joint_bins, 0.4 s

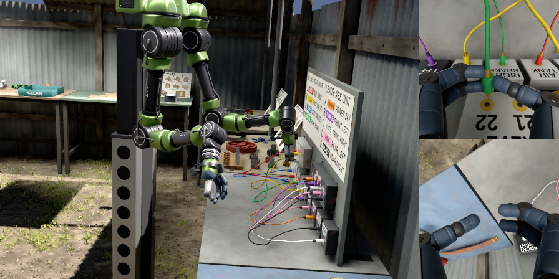R joints 26 -16 124 -34 -82 -104, 371 -419 193, 26 -4 -96, 17 99 1, 24, tips 0 -21 129, 12 20 131, -12 20 130. L joints -8 13 91 -42 -104 -84, 562 230 182, 13 2 -99, -11 99 0, 7, tips 0 11 126, 12 -12 129, -12 -13 130. Torso joints 821. Base. Camera 680 -1820 766, -23 94 -24, 97 25 5

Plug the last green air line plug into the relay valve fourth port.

128 128 128 128 128 128 49 128 128 128 128 128 128 128 128 128 130 136 117 129 134 129 0 128 128 128 128 128 128 128 128 128 128 128 128 128
